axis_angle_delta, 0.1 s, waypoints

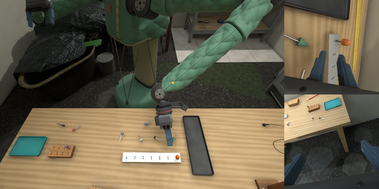R 583 -24 1128, 47 57 -67, 71 -70 -10, 110. L 492 791 856, 38 64 -67, 62 36 70, 23. Camera 741 901 1473, -43 -47 -77, -72 69 -2

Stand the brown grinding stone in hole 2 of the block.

right position: 0.0 0.0 0.0; rotation: 0.58 -0.77 -0.28 0.1
left position: 0.2 -1.6 0.2; rotation: -0.51 -0.42 0.75 37.7
